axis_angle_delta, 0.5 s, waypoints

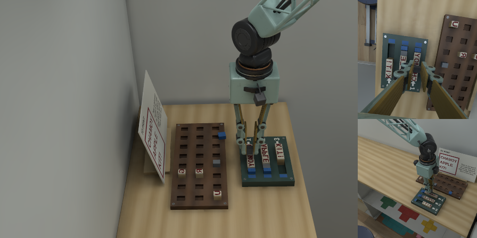R 608 551 964, 0 2 -100, 0 100 2, 19. Base. Camera -441 648 1850, 80 7 -60, 4 -100 -6

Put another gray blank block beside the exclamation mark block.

position: -2.4 -8.4 -0.4; rotation: -0.87 0.49 -0.01 1.2; gripper: 1.1
base: 0.0 0.0 0.0
